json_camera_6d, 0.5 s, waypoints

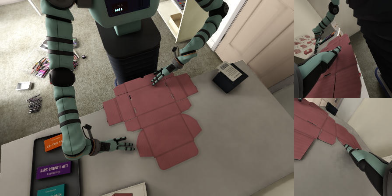R -149 225 649, 12 28 95, 99 9 -15, 24, tips 47 87 63, 22 118 84, 3 129 86. L 91 -124 799, -21 34 91, 75 -54 38, 24, tips 46 -87 62, 22 -121 81, 4 -126 90. Base. Camera 1473, 0 -40 -91
{"right": {"position": [-0.149, 0.225, 0.649], "rotation": [0.123, -0.956, 0.267, 0.985, 0.085, -0.148], "gripper": 0.024, "thumb": [0.047, 0.087, 0.063], "index": [0.022, 0.118, 0.084], "middle": [0.003, 0.129, 0.086]}, "left": {"position": [0.091, -0.124, 0.799], "rotation": [-0.624, -0.768, 0.143, 0.752, -0.541, 0.378], "gripper": 0.024, "thumb": [0.046, -0.087, 0.062], "index": [0.022, -0.121, 0.081], "middle": [0.004, -0.126, 0.090]}, "base": [0.000, 0.000, 0.000]}

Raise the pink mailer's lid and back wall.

{"right": {"position": [-0.149, 0.225, 0.649], "rotation": [0.124, -0.955, 0.270, 0.985, 0.087, -0.147], "gripper": 0.024, "thumb": [0.047, 0.087, 0.063], "index": [0.023, 0.120, 0.082], "middle": [0.003, 0.129, 0.086]}, "left": {"position": [0.087, -0.115, 0.822], "rotation": [-0.619, -0.772, 0.146, 0.754, -0.532, 0.386], "gripper": 0.024, "thumb": [0.047, -0.086, 0.062], "index": [0.022, -0.121, 0.081], "middle": [0.003, -0.129, 0.083]}, "base": [0.000, 0.000, 0.000]}
